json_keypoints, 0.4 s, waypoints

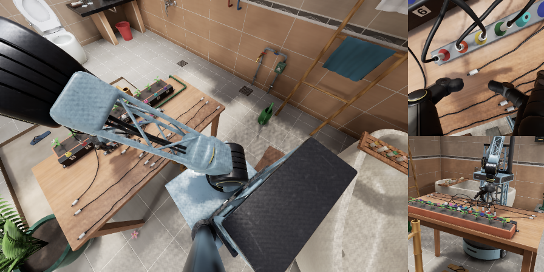R 591 359 84, 2 -5 -100, -26 -96 4, 48, tips 0 -37 158, 30 125 157, 0 35 160, -30 125 157. Base. Camera -8 164 830, 39 -30 -87, -61 -79 0
{"arm": {"points": [588.9, 365.4, 204.3, 599.7, 392.3, 83.0, 581.7, 326.7, 85.9], "thumb": [0.0, -36.9, 157.7], "index": [30.3, 125.0, 156.7], "middle": [0.0, 34.6, 159.9], "ring": [-30.3, 124.8, 156.7]}, "base": [0.0, 0.0, 0.000]}

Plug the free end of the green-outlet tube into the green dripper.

{"arm": {"points": [589.9, 369.7, 168.8, 597.7, 392.7, 46.5, 581.1, 327.3, 51.9], "thumb": [0.0, -36.6, 157.8], "index": [30.3, 125.2, 156.7], "middle": [0.0, 35.0, 159.9], "ring": [-30.3, 125.0, 156.5]}}
